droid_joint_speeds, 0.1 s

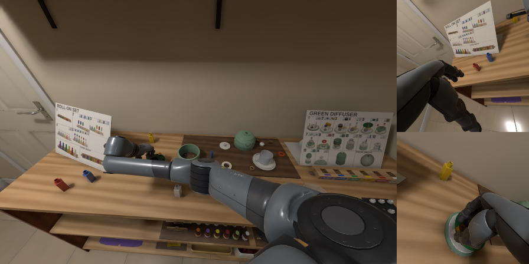R joints 62 2 -57 53 18 -98 107, 665 10 60, -1 0 -100, 61 -80 -1, 19, tips 17 29 124, 25 64 125, 6 65 125, -13 41 61. L joints -6 57 37 135 66 -99 20, 427 428 292, -1 1 -100, -100 0 1, 96, tips 17 13 122, 29 -106 123, 6 -107 125, -18 -107 121. Torso joints 705. Base. Head -25 38. Camera 128 -36 612, 71 -34 -62, -43 -90 0

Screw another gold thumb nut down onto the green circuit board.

[-0.11, 0.33, -0.15, 0.55, 0.06, 0.13, -0.35, 0.80, 0.000, 0.000, 0.000, 0.000, 0.000, 0.000, 0.000, 0.000, 0.000, 0.001, -0.003, 0.013, 0.02, 0.02, 0.01, 0.00, 0.02, -0.02, 0.01, 0.00, 0.000, 0.000, 0.000, 0.000, 0.000, 0.000, 0.000, 0.000, 0.000, 0.000, 0.000, 0.000, -0.008, 0.000, 0.000, 0.00, 0.00, 0.00]
